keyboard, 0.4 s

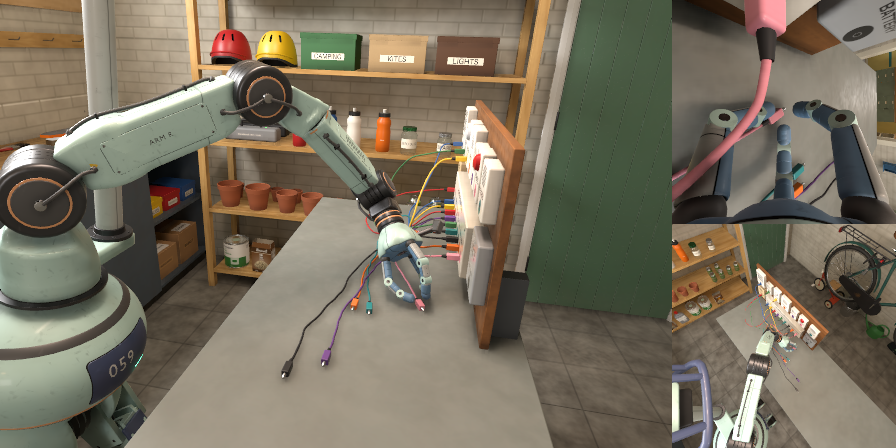R 180 446 783, 33 61 -72, -65 -40 -64, 25, tips 0 -21 147, 18 10 146, -18 10 146. Base. Camera 477, 1 36 93, 100 -3 0

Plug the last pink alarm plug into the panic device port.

> f10 thumb 0 -1 0
